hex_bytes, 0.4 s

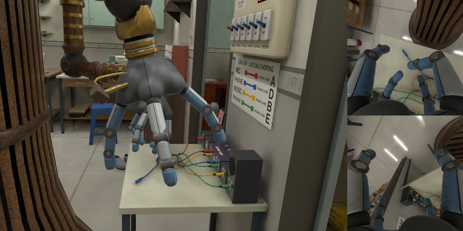R -8 200 488, 25 97 3, -10 0 100, 195, tips 0 -110 179, 109 0 179, 0 109 179, -109 0 179. L -79 352 874, -18 92 -35, -90 -2 43, 22, tips 0 21 163, 70 0 187, 0 -21 163, -73 0 188. Base. Camera 1248, 1 26 96, 100 -4 0

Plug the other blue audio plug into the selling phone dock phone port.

80080080080080080000080080080080080080080080080080080080079281586A76286A7BDE328008008006FF8007DC8008008008558007EC800800800
